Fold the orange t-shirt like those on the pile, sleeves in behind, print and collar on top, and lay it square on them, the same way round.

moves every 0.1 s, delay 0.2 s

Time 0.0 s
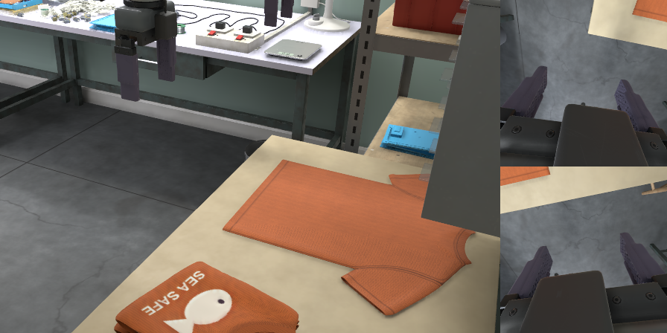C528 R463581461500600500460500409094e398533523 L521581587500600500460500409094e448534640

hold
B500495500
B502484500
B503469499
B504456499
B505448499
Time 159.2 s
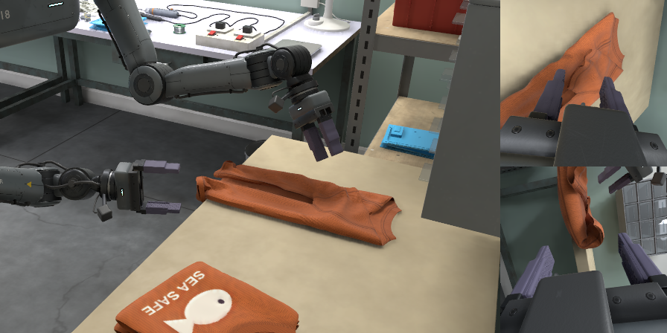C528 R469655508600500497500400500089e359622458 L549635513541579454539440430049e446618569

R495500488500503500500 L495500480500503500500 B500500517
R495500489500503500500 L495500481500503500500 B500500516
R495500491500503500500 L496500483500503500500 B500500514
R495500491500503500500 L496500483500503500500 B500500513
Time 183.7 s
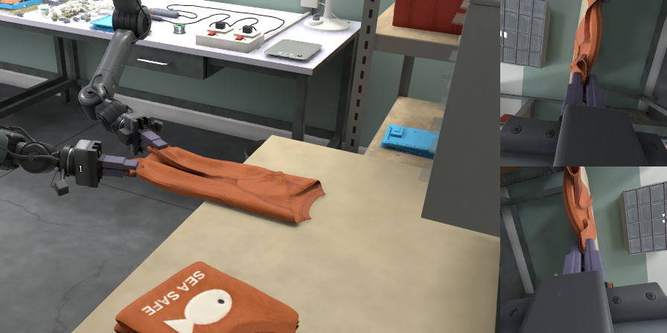C528 R443652523600508497507400496007e346601474 L454652547570507428493600503008e418602654

R492495503502500505500 L493495503502500505500
R498493501503500506500 L498492500502500506500
R501490500503500507500 L501490499503500508500
R503487499504500509500 L503488499504500509500
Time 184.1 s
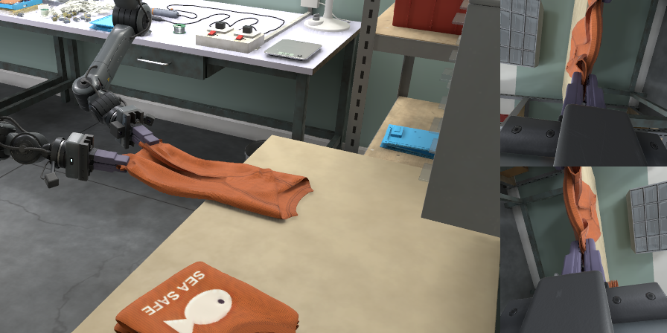C528 R438650525599515497514401494007e343600472 L449650550569514429486599506008e418600658

R504485498505500510500 L505485499505500510500
R506483497505500511500 L505483498505500511500
R506482497505500512500 L506482497505500512500
R506483498505500511500 L506483497505500512500
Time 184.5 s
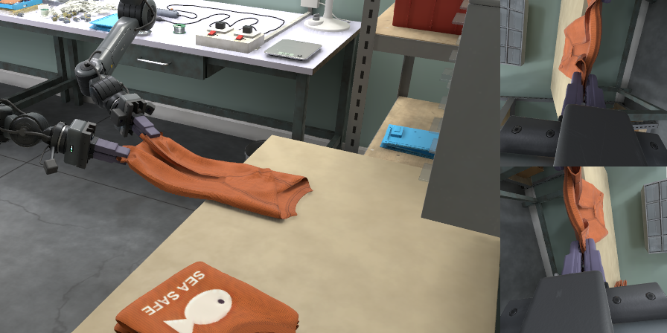C528 R439644525595530499529405487007e342595464 L450644549565530430471595513008e422596664

R506483498505500511500 L506483497505500511500
R508483497505500511500 L507484497504500511500
R509484496505499511500 L509484496504500511500
R511484495505500510500e514492485 L511484495505500511500
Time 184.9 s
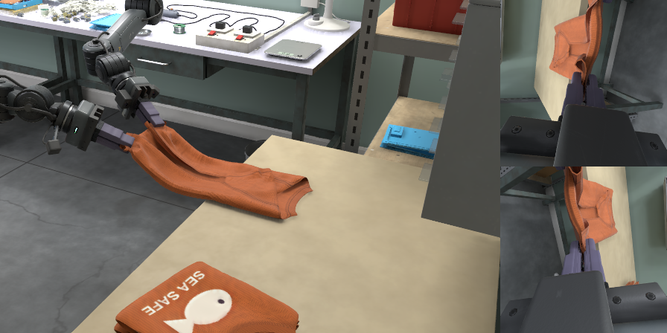C528 R441637524590544501544412480007e343592459 L452637548560544433456588519008e426594667

R511484495505500510500 L511483494505500511500
R512484495505500510500 L511484495504500510500
R512485495504500510500 L511485495504500510500
R511487496504499509500 L511487495504501509500e528488500
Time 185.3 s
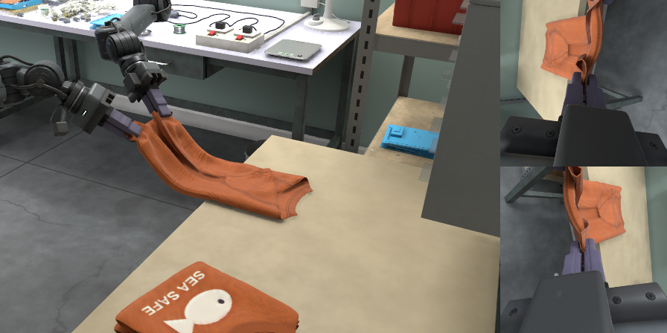C528 R446630522581558505557422474007e348589453 L456630546551558437442578525008e432592666

R511488497504499508500 L511488495503501508500e530485501
R510489497503500507500 L509489495502500507500e524487500
R507491497503500506500e513487488 L507491496502500506500e515493497
R506493498503499505500e515491492 L505493496502501506500e509500492
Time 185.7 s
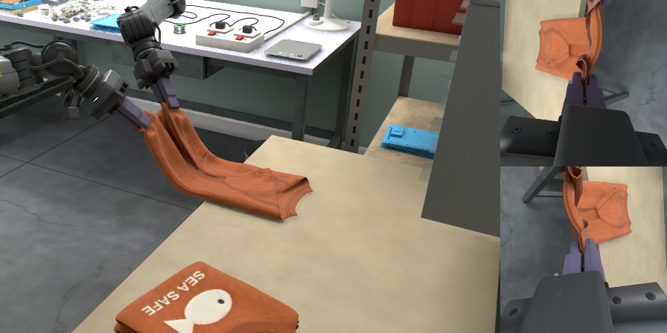C528 R451624520573568510567432470007e355583445 L461624544542568440433568530008e444588666

R506494497502499505500e519496497 L506494497502501505500e507505486
R507494497502500505500e524500501 L507494497503500505500e509508479
R508494496502500506500e528500503 L507494497503500506500e513510472
R508494495503500506500e532499503 L508494497502500506500e517506469
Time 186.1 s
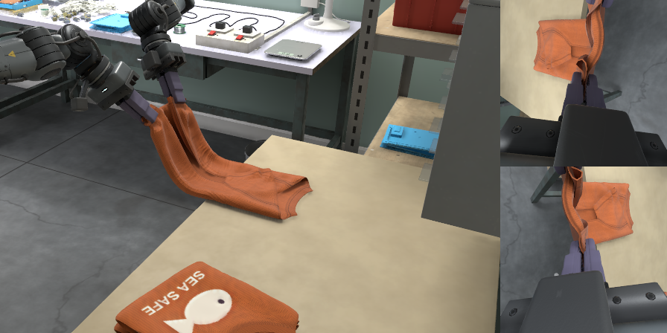C528 R455619518567573512573439468007e364579442 L465619542536573443427561532008e450588660

R510494495503500507500e534496502 L510494496503500506500e526499467
R511493495503500507500e536490500 L512493495504501507500e534489468
R512493494503500508500e533487499 L514492494504501508500e536481474
R512493494502500508500e530484497 L513494495504500508500e533478481
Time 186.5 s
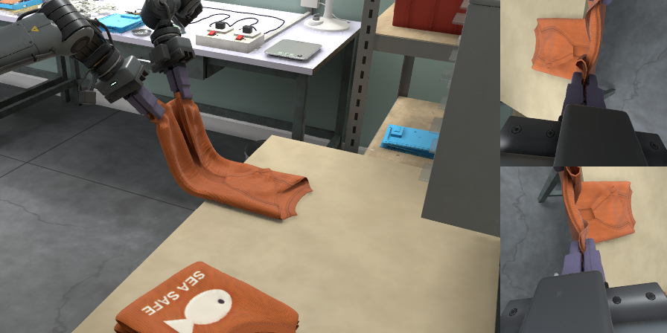C528 R458616516561578514577446465007e374578442 L469616540531577445423555533008e457589650

R512494495502500507500e526480495 L511494496503500507500e528477486
R511494495503500506500e521479493 L511494495503500506500e525477489
R511494495503500506500e518479493 L511494495503500506500e522478491
R512495495502499505500e516479495 L511494495502500505500e518479493
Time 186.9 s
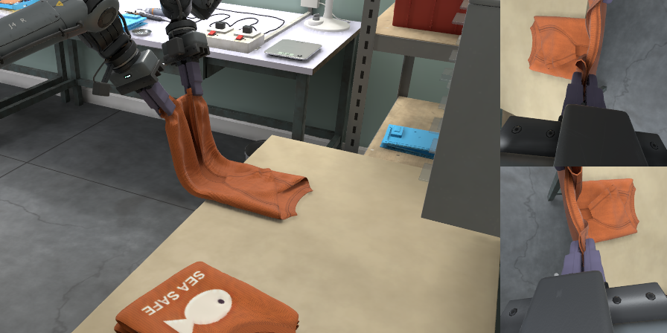C528 R465613513552584518582457463007e389569440 L475612538522583449418543536008e473577641

R512496495502499505500e514482496 L511496495502500505500e514482494
R510496495502500505500e512486498 L511496496502500505500e511485493
R510496495502500505500e510488499 L510496495502500505500e510487493
R510496496502500504500e509488499 L510496495502500504500e509487493
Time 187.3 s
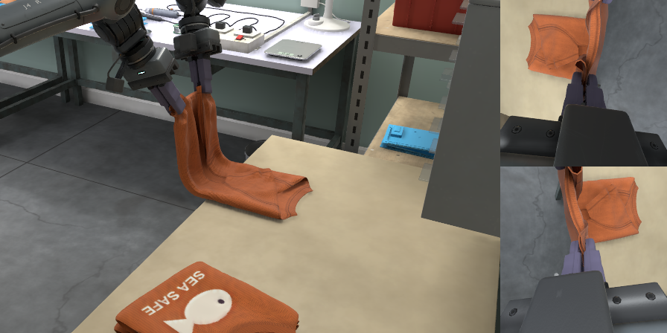C528 R469611511546586521585464463007e394562438 L480611536516586452415536537008e479571638

R510496496502500504500e509488499 L510497496502500504500e508488494
R508497496502500504500e508490500 L509497496501500504500e507489495
R505499498e505494500
hold
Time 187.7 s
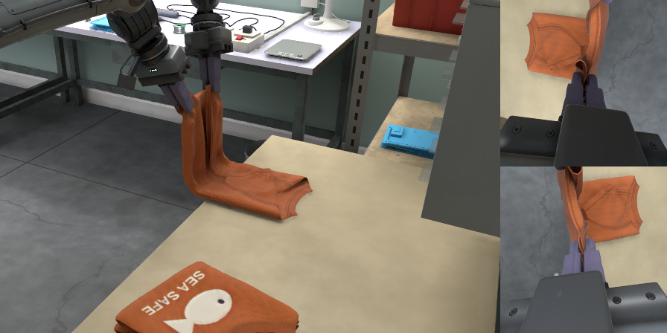C528 R474609509540589523587471461007e399557438 L485609534510589455412529538008e483565635

hold
L500500500
hold
hold
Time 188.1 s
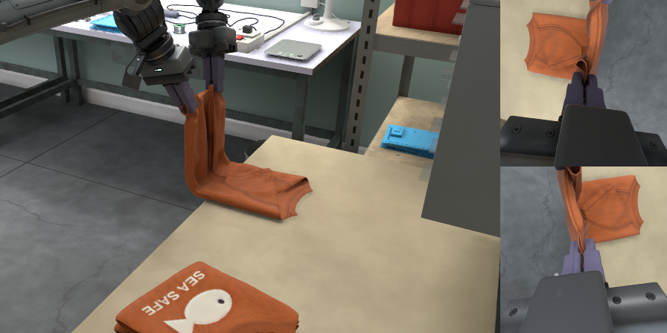C528 R475609509538589524588473461007e400555438 L486608533508589455412528538008e484563635

hold
L501501500501500500500
hold
hold
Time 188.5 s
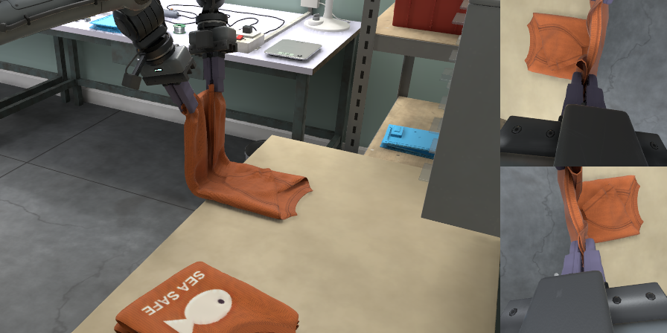C528 R475608509538589524588473461007e400555438 L486608533508589455412528538008e484563635

hold
R503501499500500501500 L501501499500501501500e502496500
R505503498501500503500e506493501 L503502497501501503500e504493499
R507503498501500504500e507490500 L506502497501500504500e504492496
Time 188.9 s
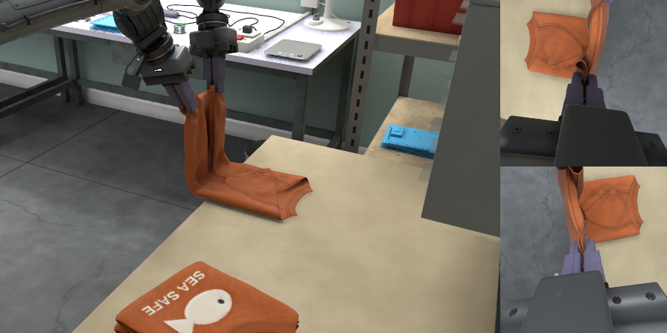C528 R475609509538589524588473461007e400555438 L486609533508589456412527539008e484563634

R508503496501500504500e507491501 L507503497502500504500e505492495
R508505496502500504500e507493501 L508504496502500504500e505491493
R510505496503500505500e508492502 L510505495502500505500e505491492
R512505495503500506500e511490503 L512505495502500506500e506488491
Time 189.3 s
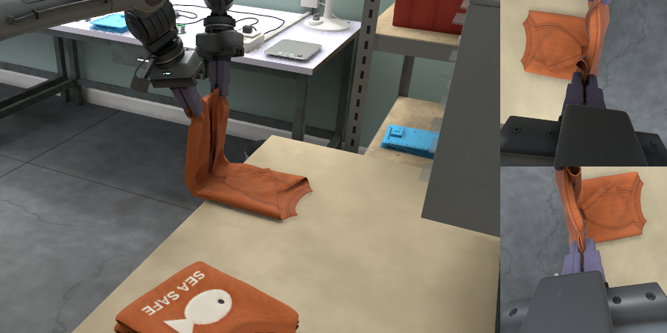C528 R478610507533591526589479461007e403552438 L489610532503591458411521540008e486560633

R513505495502500506500e512493505 L513506495503500506500e507486490
R513506494503500506500e513497507 L514506495503500506500e507485487
R514507494503500507500e514498509 L514507494503500507500e507484485
R516507493503500507500e517493510 L516508493503500508500e506484482
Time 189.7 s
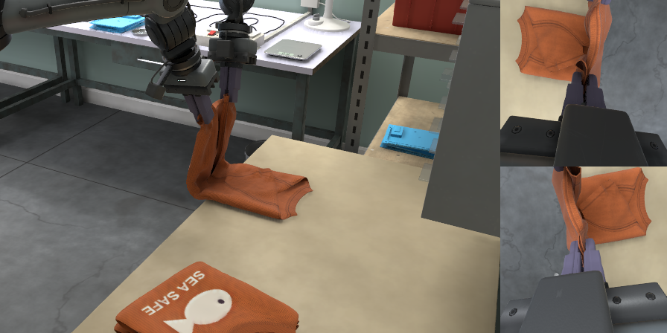C528 R484613505524592531591490460007e409548441 L495613529493592462409510541008e489553627

R517508493503500508500e519487511 L517508492503500508500e505484479
R517509492503500508500e521486513 L518508492503500507500e504484476
R518510492503500507500e521487516 L518509492503500507500e503485473
R518511492503500507500e522492519 L517511493503500507500e501486470
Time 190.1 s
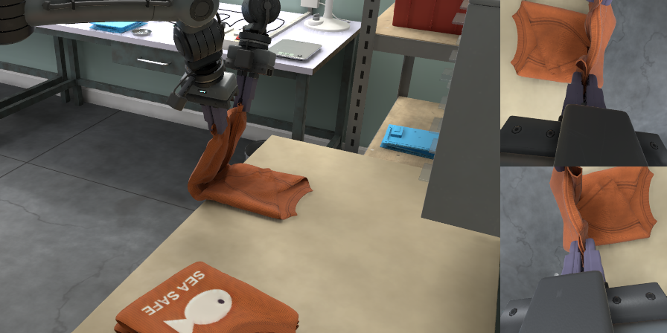C528 R491616502514593534592501460007e415545445 L501616526483593466409499541008e491548621

R516512492503500507500e522496523 L516512493503500507500e500487468
R515513493503501507500e522495525 L516513493503500506500e497490464
R515513493502501506500e523494529 L515513493503500506500e492494461
R514513494502500505500e522496532 L513513494503500505500e489496458
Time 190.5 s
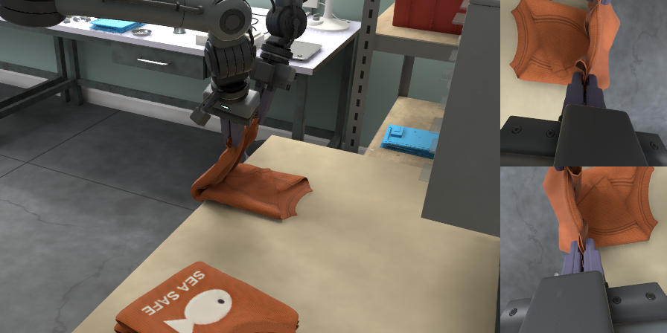C528 R499622498502592540590515460007e427541456 L509622522472591471410485541008e491541603

R511514495502500505500e521498535 L512513496503500504500e485499456
R509513495501500504500e519500537 L510514497502499504500e480504454
R508512495501500503500e517503539 L509513497501499503500e475508453
R507514496501501503500e513508539 L510511495501499502500e478508465
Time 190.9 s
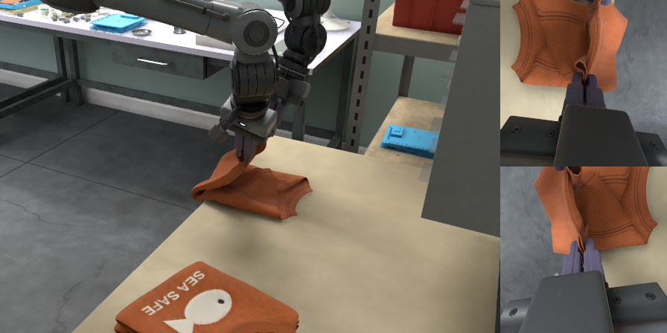C528 R504628496496590543589522461007e435540468 L514627520466590474411478540008e487540589

R507511497501501503500e509512536 L509509495501500502500e486508481
R507508498e504512525 L506509499501500502500
R507507498501500501500e501510513 L505509500501500502500
R504508497e500509507 L504508499
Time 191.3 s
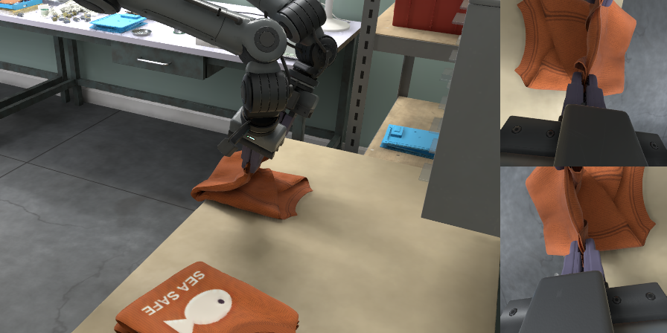C528 R507633495492589544588527461007e441544487 L518632519462589475412473539008e478544573

R502507498500500501500 L502507498501500501500
R501505499500500501500 L501505499
L501502500
R501500500
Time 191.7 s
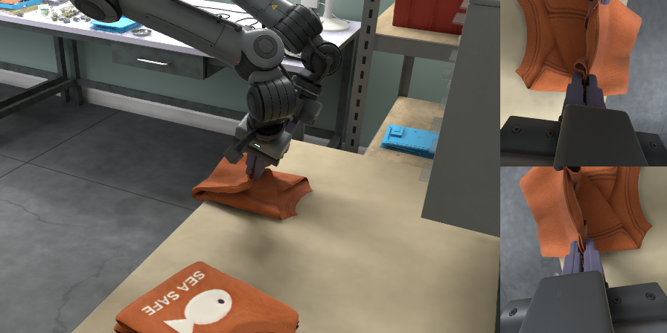C528 R508635494491589545587529461007e441547489 L519635518460589477413471539008e476547572

hold
hold
hold
hold
hold
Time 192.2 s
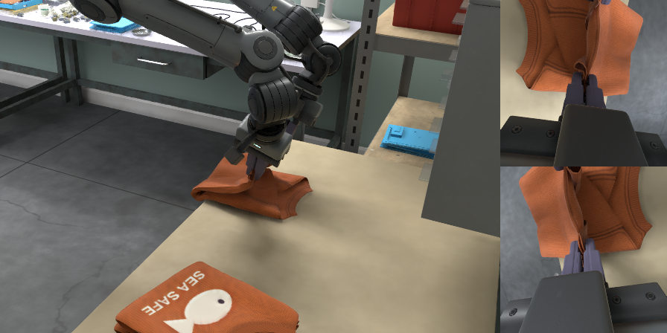C528 R509635494491589545587529461007e441547489 L519635518460589477413471539008e476548572

L499500501
hold
hold
hold
R500502500 L502501500
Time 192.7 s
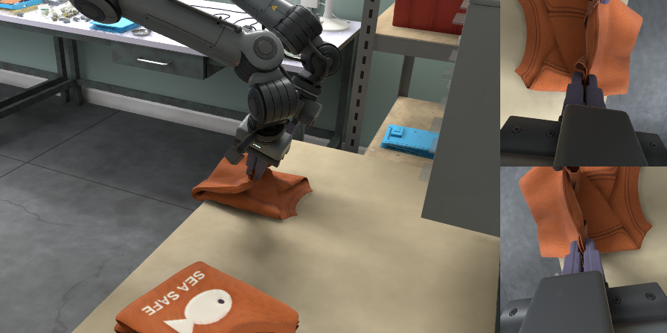C528 R509635494491589545587529461007e441547489 L519635518460589477413471539008e476547573

R501504500500499499500e499499496 L504503499500500499500
R502504500500499498500e499497494 L503504499e503499503
R502503498e500497494 L502504499499500499500
R502502498499500499500e500498496 L502503500
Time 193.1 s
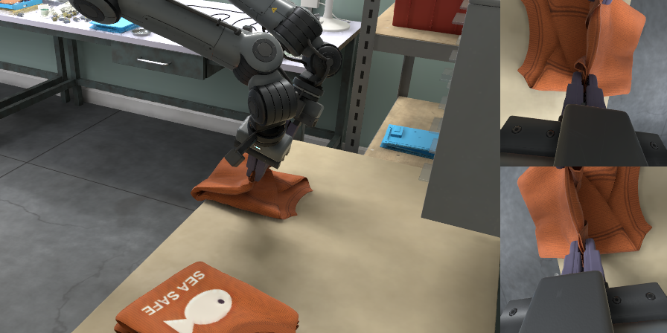C528 R509637494492589545588528462007e441547488 L520637518461589477412472539008e476548573

R501502500499500499500e499500499 L501503500499500499500
R501502500500500499500 L501502499
R501501500500500499512 L501501499500500499512
R501501500 L501501500500500499500
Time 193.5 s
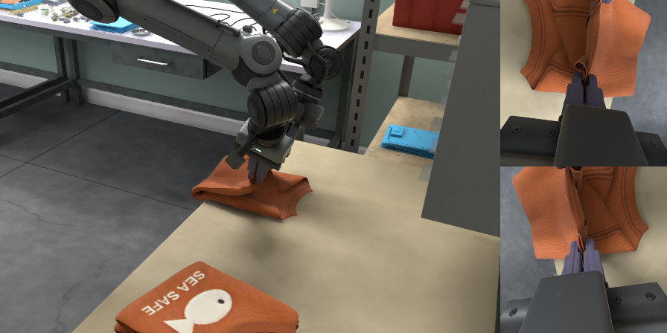C528 R510638493493589544588526461007e440547487 L521638518462589475412474540008e477548574

R501500499499500499522 L501500500499500499521
R501500499 L501500500499500499500
R502500499500500498523 L502500499500499498512
R503500498499500497500 L504499498499500497500
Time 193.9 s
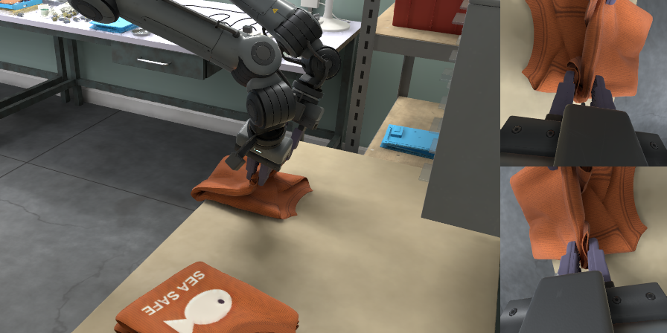C528 R510638493494590543589525461029e440546487 L521638518464590475412476540029e477548574

R504498497498500497505 L505499498499500497506
R506498497499500497500 L506498499499500497500
R506498496499500496500 L507498498498500496500
R506498495498500496500 L508497498498500496500
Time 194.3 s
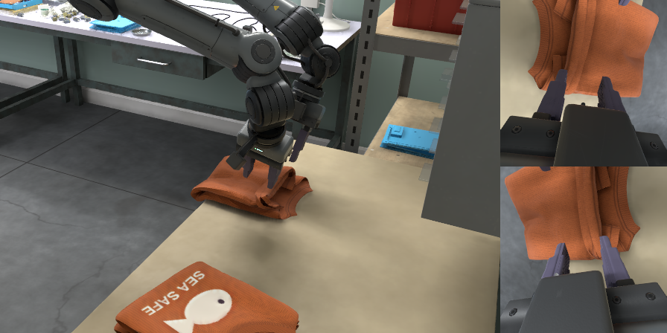C528 R512637492498591542590520461044e440545485 L523638517467591474411479540044e478547574

R508497495498500496503 L509497498498500495503
R508497495498500495500 L510496498498500495500
R508496494498500494500 L510496499498500495500
R507495493497500494500 L509496498497500495500
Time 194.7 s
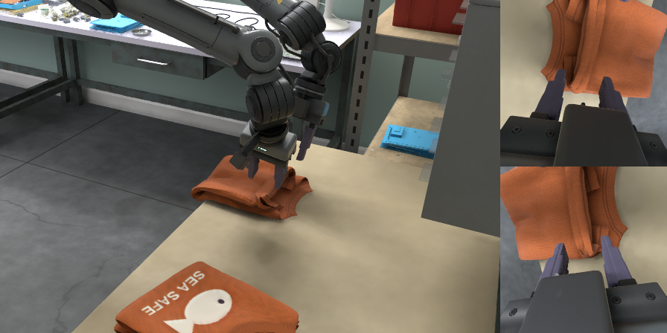C528 R515637490503592540591514460047e440544484 L526636516474592471409487540047e479545575

R506494494497500495500 L508495499497500494500
R504494496498500495500 L506494501498500494500
R502493497498500495503 L505492502498500495503
R501491495498500494500 L504492502498500495500
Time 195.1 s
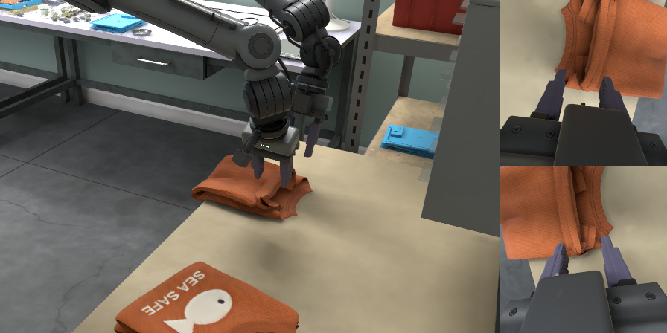C528 R518634487512593536592503460047e438540475 L530634516483593467409497541047e484541582

R501490494498500494500e489496475 L504491503498500495500
R501490494498500495500 L504489503497500495500
R500490496498500495500 L504489504497500495500
R500489496498500495500 L504489504498500495500
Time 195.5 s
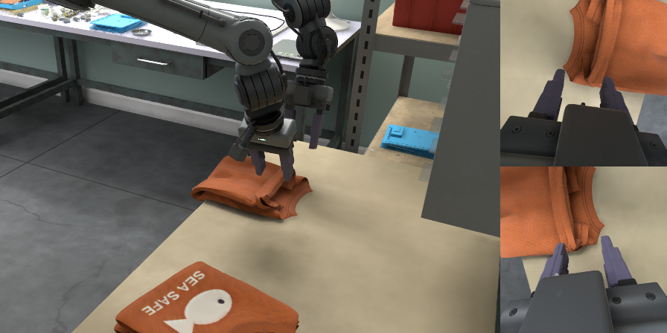C528 R518630485519592533592495460049e434538467 L532630517489593464409505541050e488538590

R499489494498500495500 L503489503498500495500
R498489494498500495500 L503489504498500495500
R498489496498500496500 L502490505498500496500
R499493498 L501494503
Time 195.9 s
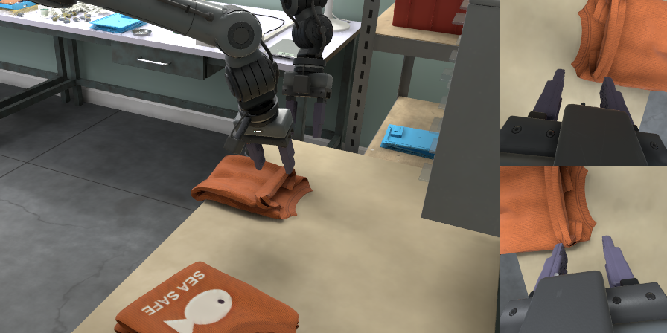C528 R518625483528592529591485461050e428535456 L534625519497592460410515540050e492534602

R500498499500500499500 L501497501499500499500
hold
hold
R495500504499501498500 L499501499501500500500
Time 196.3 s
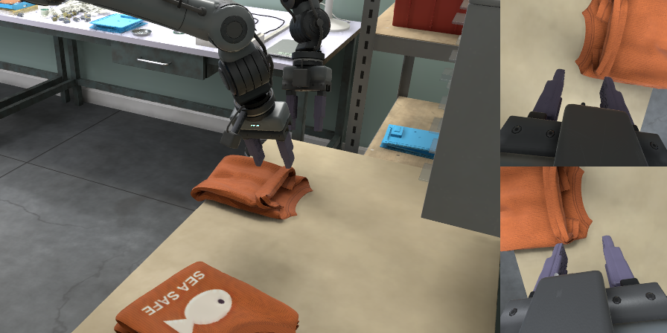C528 R517623482530591528590483461050e427534454 L534623520499591459410518540050e493533605

R491500508497501496503 L498502499501500500497
R487501509497500495500 L496502498501500500500
R486501511497500494500 L496503499
R485501511496500493500 L497503499502500500500
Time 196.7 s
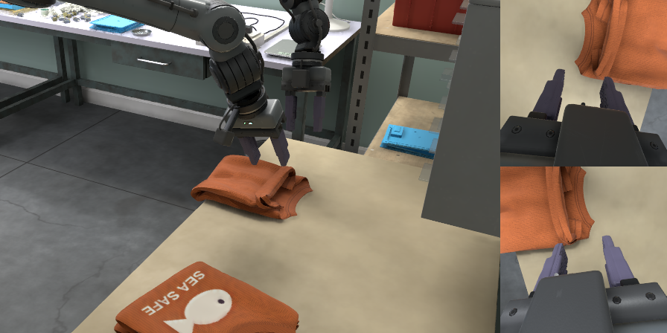C528 R514623485534590525589477461050e422534449 L533623519499592460410517540050e493533604

R485501512496500492504 L496503498502499500496
R484501512496500492500 L495502497502499500500
R483502513496501492500 L494503498503500500496
R483502514496501492500 L495504498503500500500
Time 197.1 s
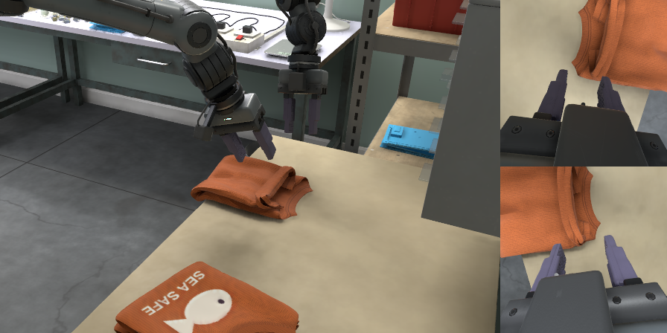C528 R508623489544588520586466462054e417536444 L532625518500593462410516540043e493533603

R483502515495500491503e489503492 L495504497502500500497
R483503515495500490500e490503493 L494504498503500500500
R483503515495500490500 L493505498503500500497
R482504514495501490500 L493505497503500500500
